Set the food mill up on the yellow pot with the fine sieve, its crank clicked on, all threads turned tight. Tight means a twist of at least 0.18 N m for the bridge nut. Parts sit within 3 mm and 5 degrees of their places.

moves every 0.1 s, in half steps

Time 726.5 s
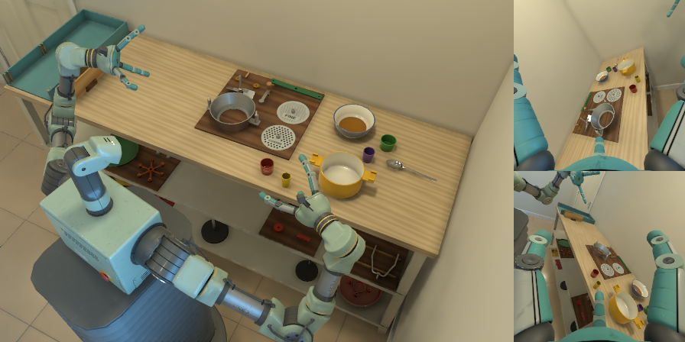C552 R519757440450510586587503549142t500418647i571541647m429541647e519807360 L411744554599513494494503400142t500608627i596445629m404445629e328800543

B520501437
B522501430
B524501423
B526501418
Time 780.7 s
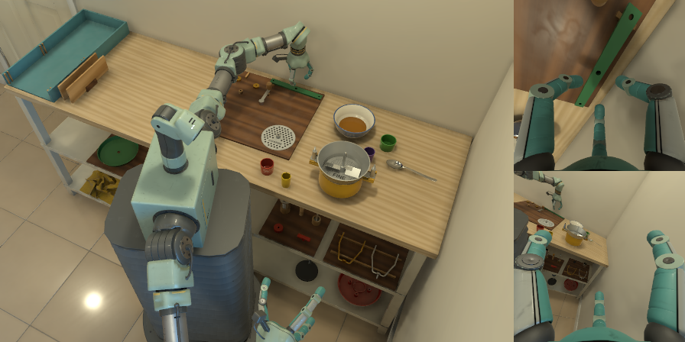C552 R519757360548510587587504452142t500418647i571541647m429541647e450807318 L538834639502599510445493583056t500536647i531482646m469482647e474776598

L491504499490492514500
L495498498
hold
hold
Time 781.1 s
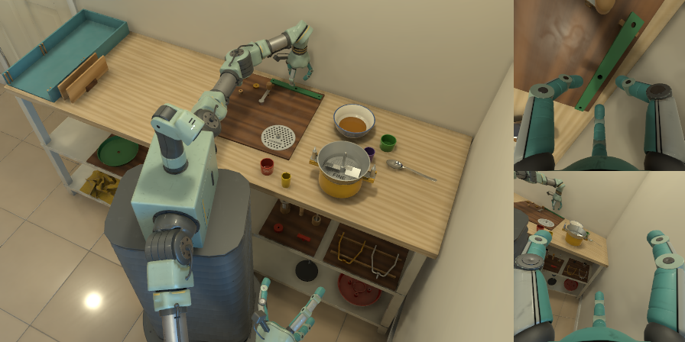C552 R518757360548510587587503452142t500418647i571541647m429541647e450807318 L537834639498600508444492582056t500536647i531482646m469482647e479779596

hold
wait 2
L499496496
L498496494
hold
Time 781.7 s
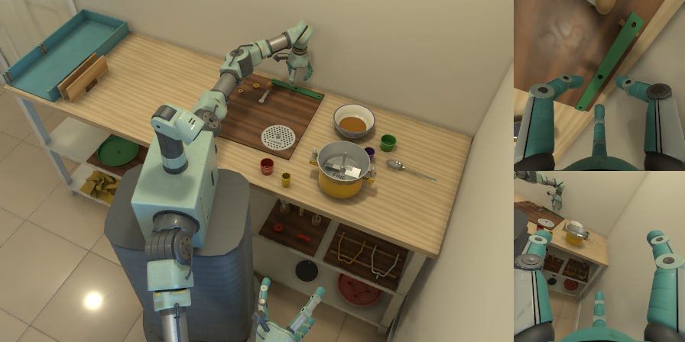C552 R519757360548510587587503452142t500418647i571541647m429541647e450807318 L537834639498600508444492582056t500536647i531482646m469482647e479779596

hold
hold
L497500499
L499514503
L500532506
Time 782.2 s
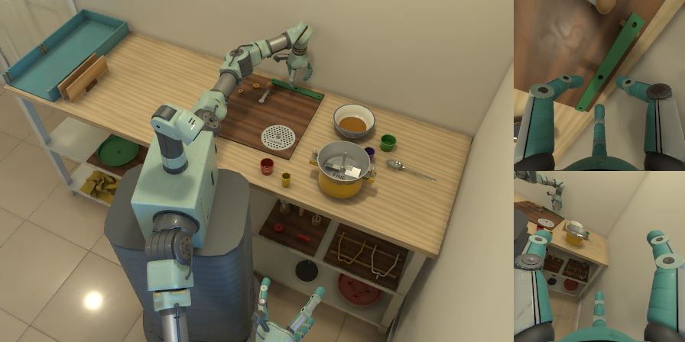C552 R518757360548510587587503452142t500418647i571541647m429541647e450807318 L537835639498600508444492582056t500536647i531482646m469482647e479779596

L501556513
L501574515
L501574513
L500562506
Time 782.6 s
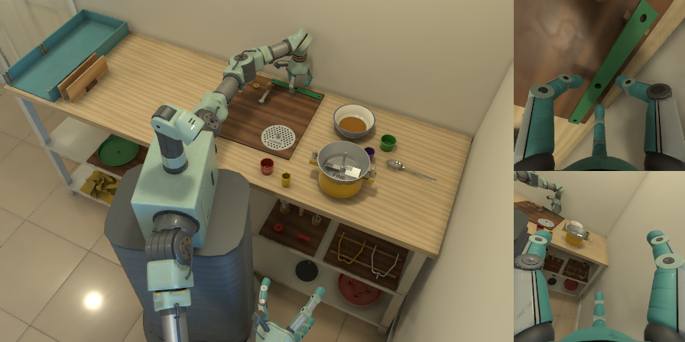C552 R519757360548510587587503452142t500418647i571541647m429541647e450807318 L538846641498600508444492583056t500536647i531482646m469482647e482784594

L499538503
hold
hold
hold
hold
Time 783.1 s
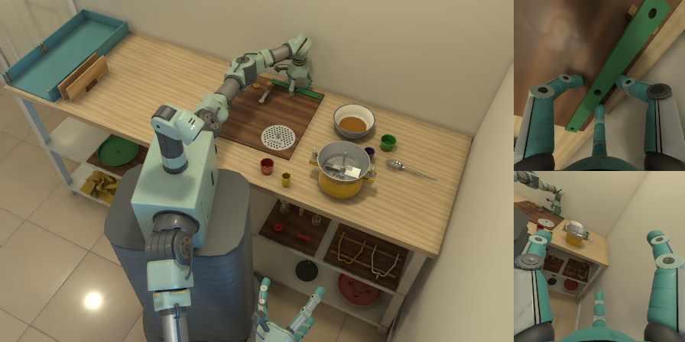C552 R518757360548510587587503452142t500418647i571541647m429541647e450807318 L538850641498600508444492582056t500536647i531482646m469482647e484786594

hold
Lt500493500i497502501m506503500
hold
Li497502501
Lm503502500
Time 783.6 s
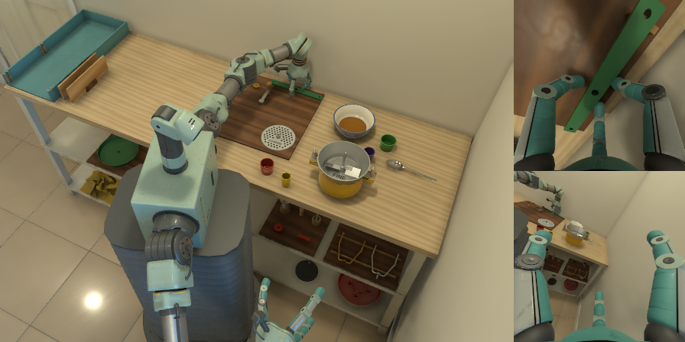C552 R518757360548510587587503452142t500418647i571541647m429541647e450807318 L538849641498600508444492582045t500529647i529484647m474485647e484786594

Lt500499500
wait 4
Li496502501
hold
hold
hold
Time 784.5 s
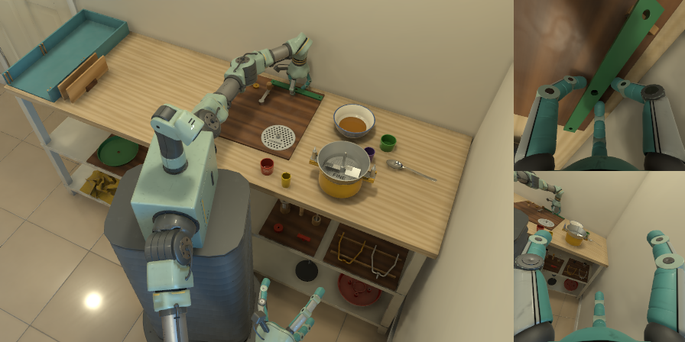C552 R518757360548510587587503452142t500418647i571541647m429541647e450807318 L538849641498600508444492582042t500528647i526485648m475486647e484786594

hold
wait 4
L498498501498498501500
L498498501496498501500
hold
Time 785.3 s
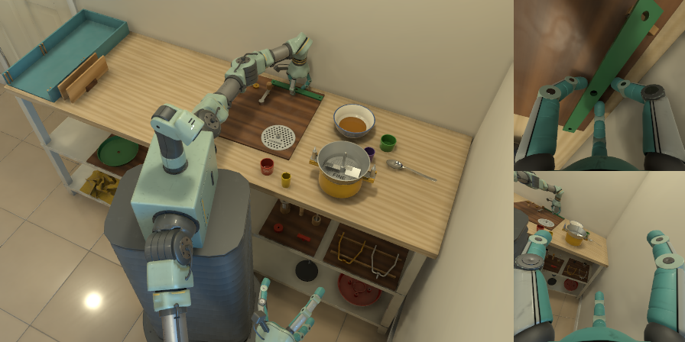C552 R518757360548510587587503452142t500418647i571541647m429541647e450807318 L538849641497600507443493582041t500528647i525485648m475486647e485786593

hold
Li499501501
L497496499i498501501
hold
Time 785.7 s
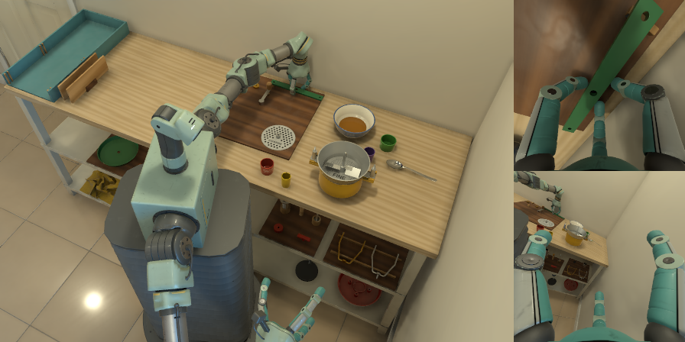C552 R518757360548510587587503452142t500418647i571541647m429541647e450807318 L538849641497600506443494582041t500528647i524486649m475486647e486786593

Li498501500
Li496502500
Li496502501
hold
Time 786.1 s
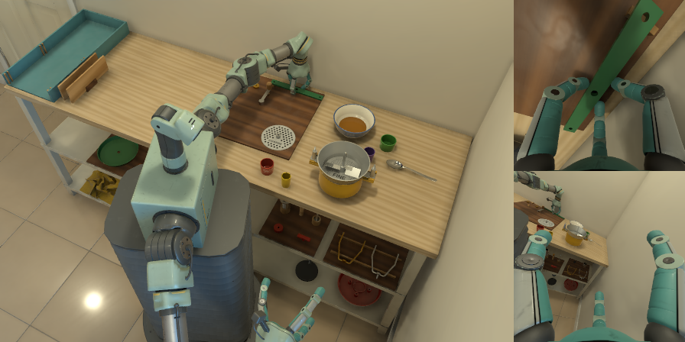C552 R518757360548510587587503452142t500418647i571541647m429541647e450807318 L538849641497600506443494582039t500529647i522487650m475486647e486786593

hold
Lm501500500
Lm502499499
Lt500499500
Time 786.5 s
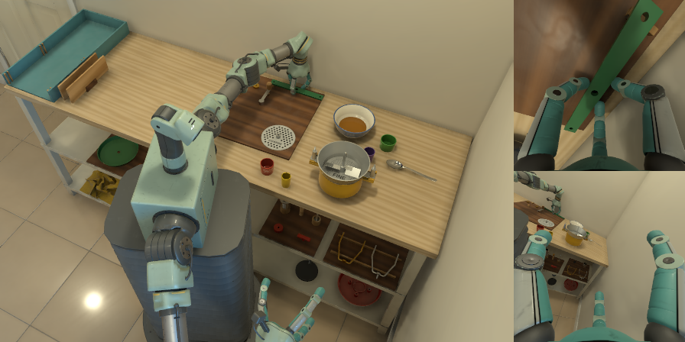C552 R518757360548510587587503452142t500418647i571541647m429541647e450807318 L538849641497600506443494582039t500529647i522487651m475486647e486786593

Lm503499499
Lm503498499
Lt500499499
hold
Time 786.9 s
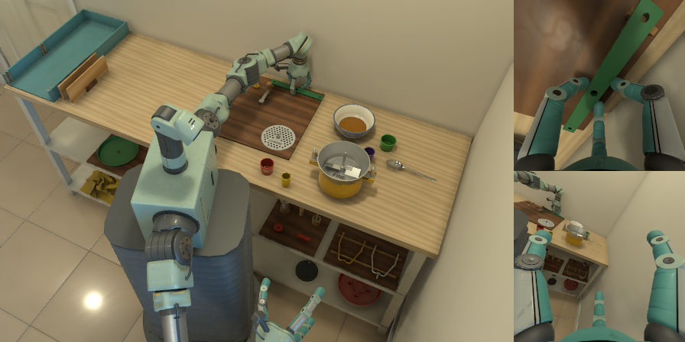C552 R518757360548510587587503452142t500418647i571541647m429541647e450807318 L538849641497600506443494582038t500528646i522487651m476485646e486786593

hold
hold
L498488501
L499472498
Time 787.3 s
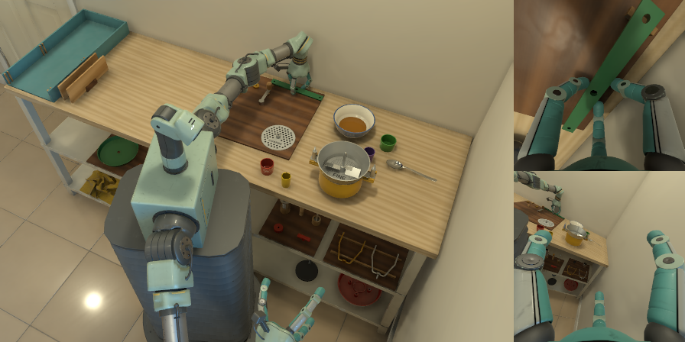C552 R518757360548510587587503452142t500418647i571541647m429541647e450807318 L538849641497600506443493582039t500528646i523487651m476485646e486786593

L501450491
L504430477t500501501m498503501
L510416449498500501500m497504501
L517412421t500502502m498505501
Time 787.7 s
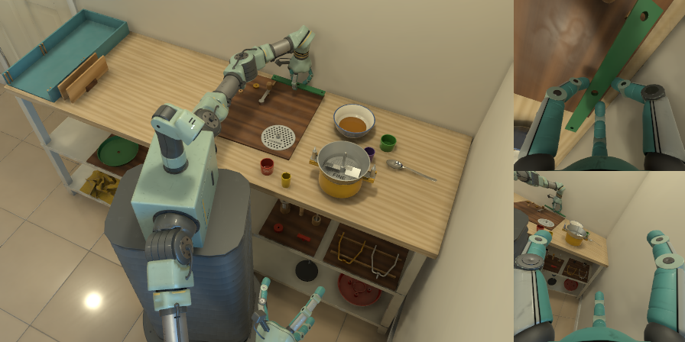C552 R518757360548510587587503452142t500418647i571541647m429541647e450807318 L539839637497600506443493582039t500529647i522487651m474487647e483782594

L524416395
L526426379497498499500t500499500i498501500m501499500
L530434371496498500500i498501500m502497500
L530442366t500499499
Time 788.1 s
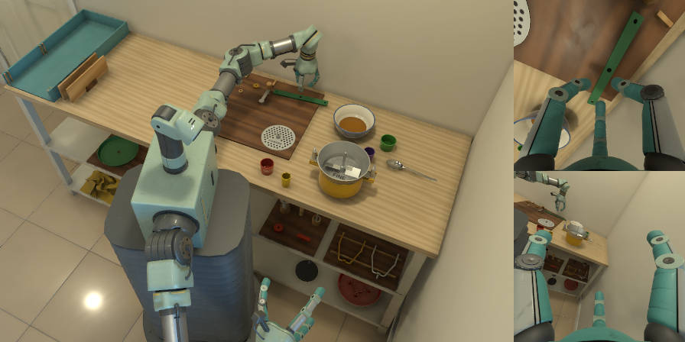C552 R518757360548510587587503452142t500418647i571541647m429541647e450807318 L544827619497600505443494582037t500529647i520489651m475487647e479778596

L532446366496498500500
L533452363496498500500
L533456361495498498500e534498489
L535458361e544490485
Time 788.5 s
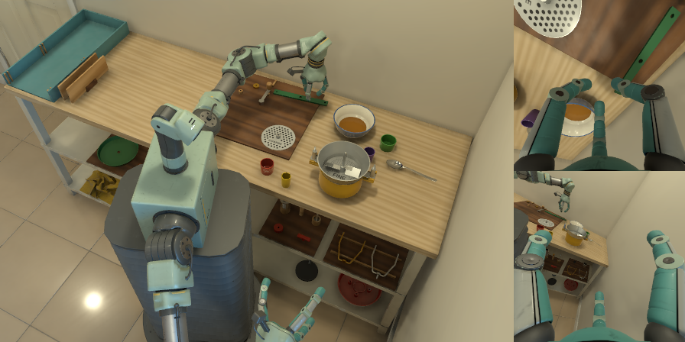C552 R519757360548510587587504452142t500418647i571541647m429541647e450807318 L550820597497600503442496581036t500529647i519489650m476486647e482778595

L535462361496498500500e547486482
L533462361496498500500e556480479
L535466361496498500500e563478474
L535466361496498500500e566476471
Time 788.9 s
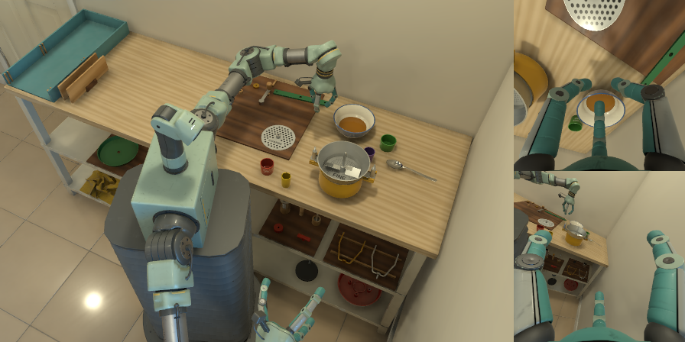C552 R519757360548510587587503452142t500418647i571541647m429541647e450807318 L555814576498600501441498581036t500529647i519489650m476486647e490775592

L535468361e572478464
L534470359496498500500e578480457
Re500498500 L534472359e580480450
L534474359496498500500e583482443
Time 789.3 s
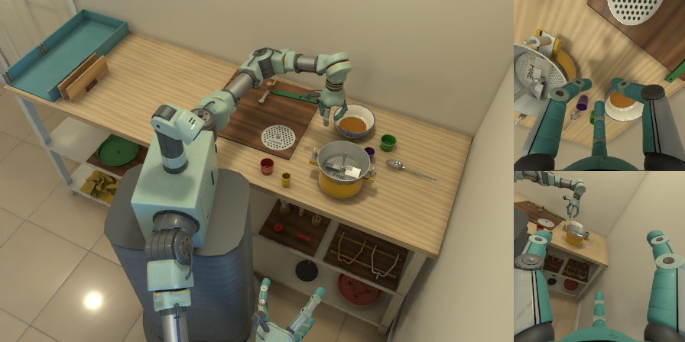C552 R519757360548510587587503452142t500418647i571541647m429541647e450807318 L561810553498600499440499580036t500529647i519489650m476486647e501772586

L534478359e582488439
L535480361496498500500
L533484368
L530488377495498498500e572492430
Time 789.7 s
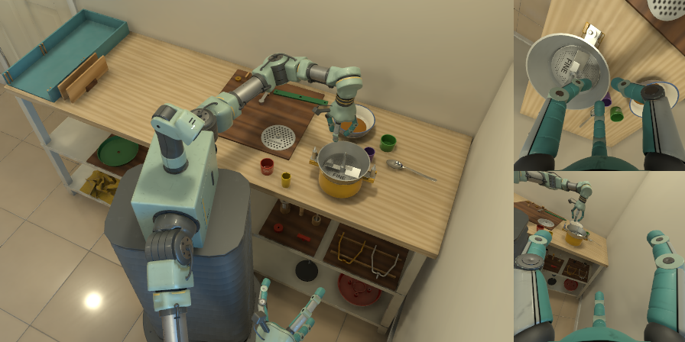C552 R519757360548510587587504452142t500418647i571541647m429541647e449807318 L567807532498600498440500580036t500529647i519489650m476486647e514770576

L524494401e555496443
L517500427e542498454
L508502459e525502471
L504502481
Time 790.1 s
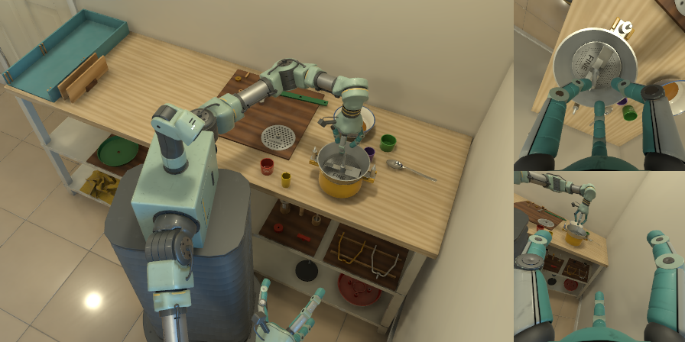C552 R518757359548510587587504452142t500418647i571541647m429541647e449807318 L570807520498600496439502579036t500529647i519489650m476486647e521769568

hold
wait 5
L497498503
L498500505
hold
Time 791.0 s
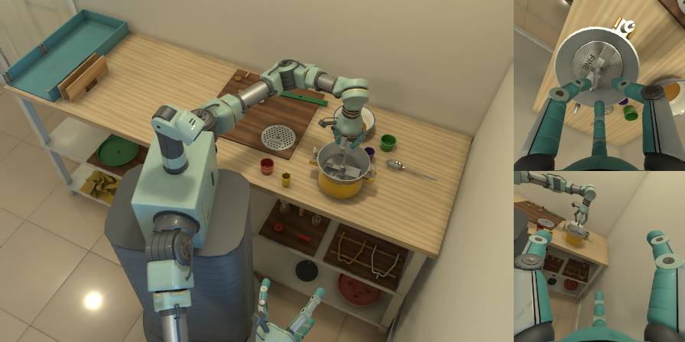C552 R518757359548510587587504452142t500418647i571541647m429541647e449807318 L570808520498600496439502579036t500529647i519489650m476486647e521769568

L497498503
hold
hold
L498486505499502492500t500503499i509495496m497498499
L499476513499502481500t500507499i512493496m493496499
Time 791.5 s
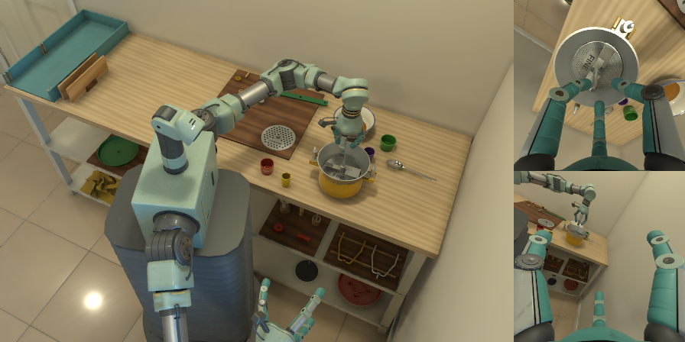C552 R518757360548510587587504452142t500418647i571541647m429541647e449807318 L570808520499600496439502579037t500529647i520488650m475486647e521769568

L499468524499504464500t500507500
L499468537501508446500
L500466549503510430500
L501460559508512420500
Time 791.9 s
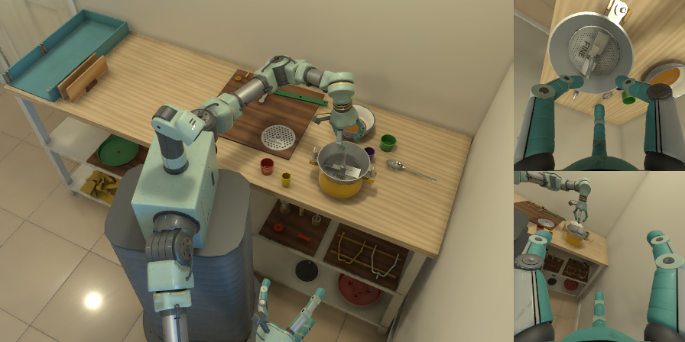C552 R518757359548510587587504452142t500418647i571541647m429541647e449807318 L571803524523597496444516581055t500536647i530482647m469482646e514771576

L503446574515512415500
L501432587524514416500
L499424610535516424500
L495424628549516437500
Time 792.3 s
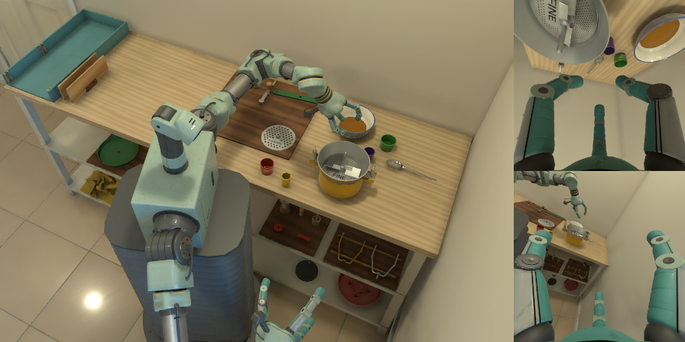C552 R518757360548510587587504452142t500418647i571541647m429541647e450807318 L573794537563578502461529588056t500536647i531482647m469482646e497773589

L490442647558514454500
L484466660565512473500
L474492666565510490500
L466512669565508503500
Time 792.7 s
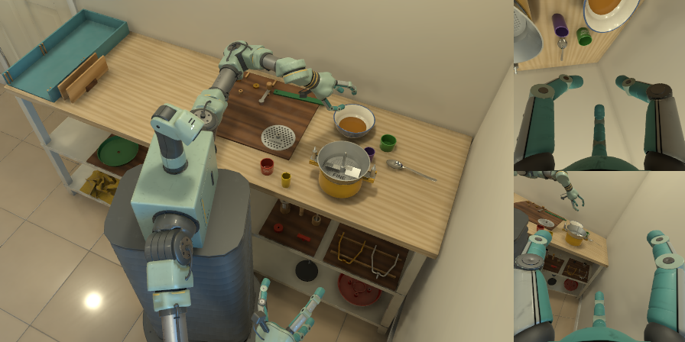C552 R518757360548510587587503452142t500418647i571541647m429541647e450807318 L572786561578560519472506596056t500536647i531482647m469482646e477771597

L457526666564506512500
L450536660563506519500
L441546655559506527500e408482512
L437558648555506532500
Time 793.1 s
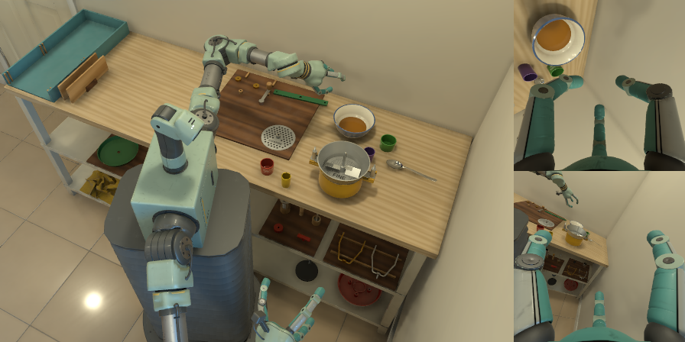C552 R518757360548510587587503452142t500418647i571541647m429541647e450807318 L565791588574557536477471593056t500536647i531482647m469482646e460768600

L434574641547508538500
L432588631538510543500
L435606617523510553500
L440620602508512561500
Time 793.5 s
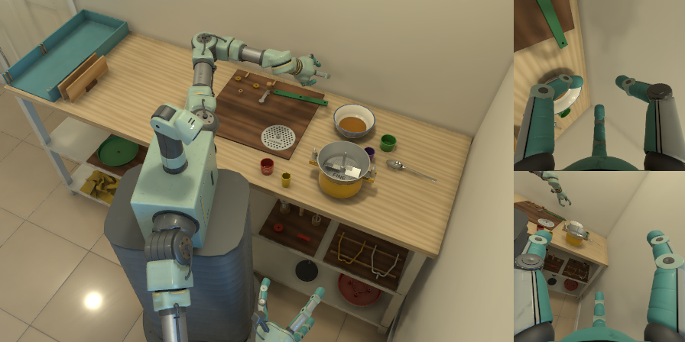C552 R518757360548510587587503452142t500418647i571541647m429541647e450807318 L554805609563563546491447584056t500536647i531482647m469482646e449765600

L447626586490514568500
L454622575474514572500
L462604564459514573500
L469582553451514572500
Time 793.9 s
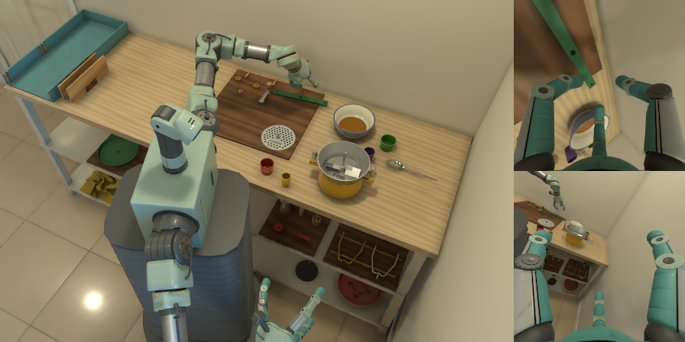C552 R518757360548510587587504452142t500418647i571541647m429541647e450807318 L546825622537586536516456588056t500536647i531482647m469482646e454765600

L474558540448514565500
L479540529450514555500
L484526521458510542500
L488518513469508531500
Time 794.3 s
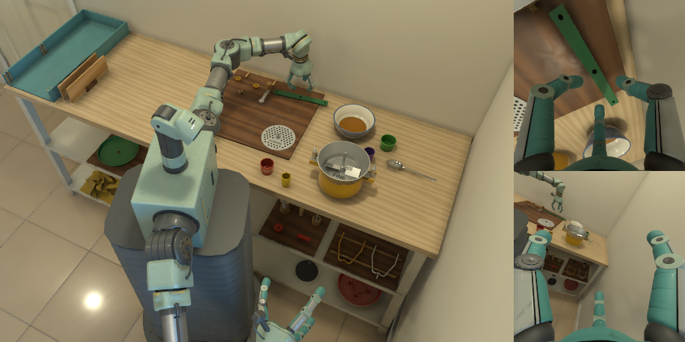C552 R519757360548510587587503452142t500418647i571541647m429541647e450807318 L542834628508599509532489594056t500536647i531482647m469482646e471773598

L491510505481504518500
L494504502491502510500
hold
hold
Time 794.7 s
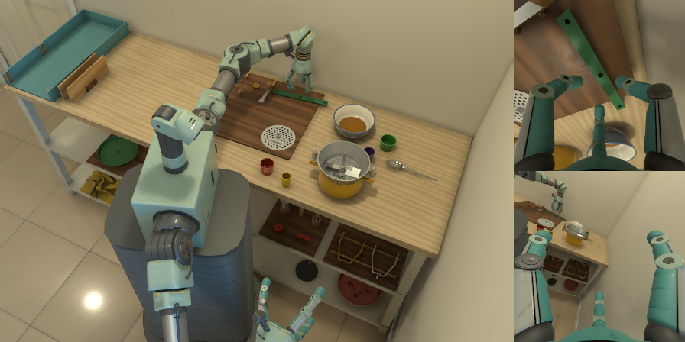C552 R519757360548510587587503452142t500418647i571541647m429541647e450807318 L541835628500600500534500594056t500536647i531482647m469482646e478776597

hold
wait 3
L497496497
hold
hold
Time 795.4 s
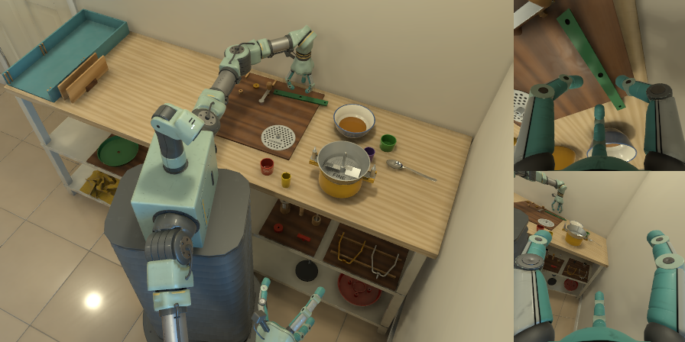C552 R519757360548510587587503452142t500418647i571541647m429541647e450807318 L541835628500600500534500594056t500536647i531482647m469482646e478776597

hold
L497514499
L499534498
L499558498
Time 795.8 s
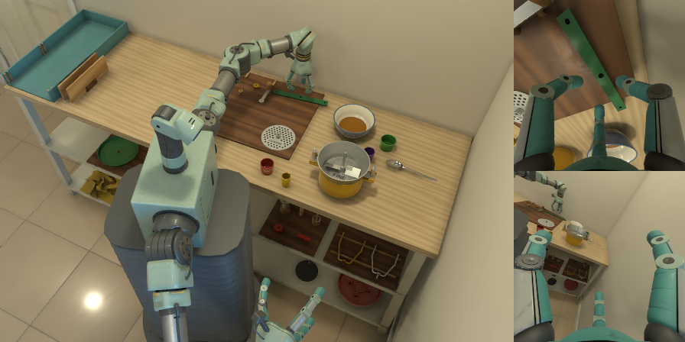C552 R518757360548510587587503452142t500418647i571541647m429541647e450807318 L541837628500600500534500594056t500536647i531482647m469482646e478776597

L499572498
L497570499
L497556499
L497534499
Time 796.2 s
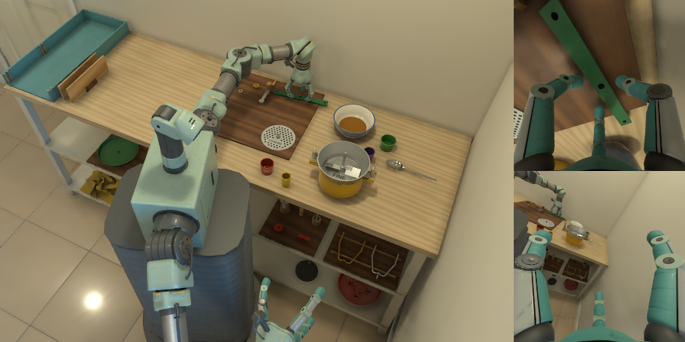C552 R519757360548510587587503452142t500418647i571541647m429541647e450807318 L541848628500600500534500594056t500536647i531482647m469482646e479779596

hold
hold
hold
hold
Lt500493500m504502501
